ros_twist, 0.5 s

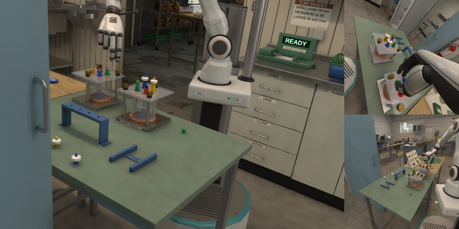R 213 -475 230, 1 -2 -100, 94 34 0, 31, tips 21 40 176, 34 92 178, 9 92 178, -14 57 94, -31 56 85. Base. Camera 1745 91 611, -92 -16 -37, -21 97 11

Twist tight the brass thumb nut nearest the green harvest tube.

twist: {linear: {x: 0.017, y: 0.037, z: -0.046}, angular: {x: 0.01, y: 0.01, z: 0.61}}
gripper: {position: 0.031}
thumb: {thumb_x: 0.000, thumb_y: 0.000, thumb_z: 0.000}
index: {index_x: 0.000, index_y: 0.000, index_z: 0.000}
middle: {middle_x: 0.000, middle_y: 0.000, middle_z: 0.000}
ring: {ring_x: 0.000, ring_y: 0.000, ring_z: 0.000}
little: {little_x: 0.000, little_y: 0.000, little_z: 0.000}
cmd_vel: {linear: {x: 0.000, y: 0.000}, angular: {z: 0.000}}
